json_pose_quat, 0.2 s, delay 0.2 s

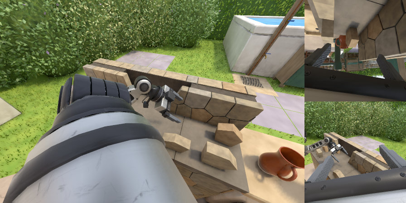R 392 -102 1304, 9 99 -7, 94 -7 33, 110. L 335 303 1004, 68 -37 -63, 62 75 23, 110. Base. Head 63 43. Camera 77 74 1359, 33 65 -69, 89 -45 0
{"right": {"position": [0.392, -0.102, 1.304], "rotation": [0.369, -0.452, -0.575, -0.574], "gripper": 0.110}, "left": {"position": [0.335, 0.303, 1.004], "rotation": [0.426, 0.352, 0.833, -0.043], "gripper": 0.110}, "base": [0.000, 0.000, 0.000], "head": [1.100, 0.759]}

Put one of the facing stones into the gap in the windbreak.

{"right": {"position": [0.392, -0.102, 1.305]}, "left": {"position": [0.281, 0.279, 0.979], "rotation": [0.362, 0.386, 0.837, -0.142]}}
